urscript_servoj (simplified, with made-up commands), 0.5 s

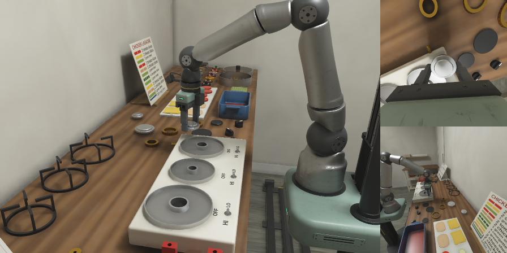R joints -29 12 -38 111 8 60 8, 472 -32 102, 0 -1 -100, -34 -94 1, 62. Torso joints 420. Base. Camera 277 986 518, 17 -91 -38, -98 -19 1
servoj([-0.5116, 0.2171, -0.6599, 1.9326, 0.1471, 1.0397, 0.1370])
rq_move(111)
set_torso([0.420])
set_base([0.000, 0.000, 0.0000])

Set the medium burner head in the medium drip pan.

servoj([-0.6854, 0.0736, -0.5786, 2.0664, 0.0441, 1.0189, 0.4343])
rq_move(143)
